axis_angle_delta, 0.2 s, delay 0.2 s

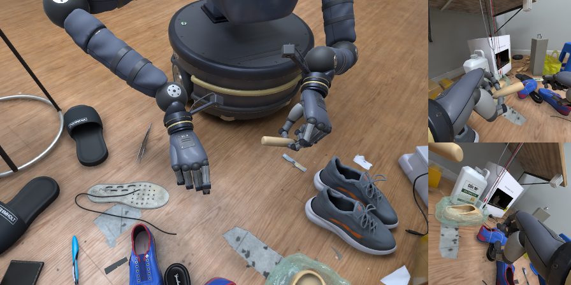R 543 -376 210, 49 1 -87, 87 -12 48, 15, tips 17 26 106, 17 68 108, 6 44 74, -10 40 66, -22 39 60. L 555 -184 293, 19 -61 -77, -92 16 -35, 6, tips 18 -31 107, 19 -60 109, 6 -45 62, -10 -42 56, -22 -42 51. Camera 835 -517 765, -56 30 -77, 40 91 7

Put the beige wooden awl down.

right position: -0.8 -6.8 -7.1; rotation: -0.39 0.85 -0.36 17.1; gripper: 1.5; thumb: 0.0 0.0 0.0; index: 0.0 0.0 0.0; middle: 0.0 0.0 0.0; ring: 0.0 0.0 -0.1; little: 0.0 0.0 0.0
left position: -1.6 -1.1 -1.8; rotation: -0.51 0.81 -0.29 14.9; gripper: 0.0; thumb: 0.1 -0.9 -0.5; index: 0.1 1.2 -0.7; middle: 0.0 0.1 0.1; ring: 0.0 0.0 0.0; little: 0.0 0.0 0.0
